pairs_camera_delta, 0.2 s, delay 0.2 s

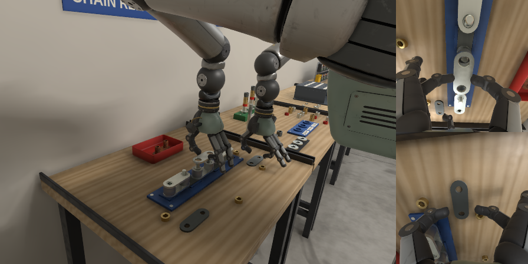R 208 83 904, -6 93 35, 79 26 -55, 44, tips 0 -32 129, 23 103 129, 0 30 131, -23 103 129. L 20 74 772, -6 93 36, -79 -27 55, 27, tips 0 24 130, 23 -80 145, 0 -21 131, -23 -79 144. Base. Camera 415, 6 -93 -36

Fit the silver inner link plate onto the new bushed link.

R: position x=+0 y=+0 z=+0 thumb thumb_x=+0 thumb_y=+0 thumb_z=+0 index index_x=+0 index_y=+0 index_z=+0 middle middle_x=+0 middle_y=+1 middle_z=+0 ring ring_x=+0 ring_y=-1 ring_z=+0 | L: position x=-2 y=+20 z=+9 rotation rx=+0.6 ry=+0.0 rz=+0.2 grip=-15 thumb thumb_x=+0 thumb_y=-11 thumb_z=-5 index index_x=+0 index_y=+2 index_z=+1 middle middle_x=+0 middle_y=+16 middle_z=-8 ring ring_x=+0 ring_y=+1 ring_z=+0 | base forward=+0 left=+0 turn_left=+0.0
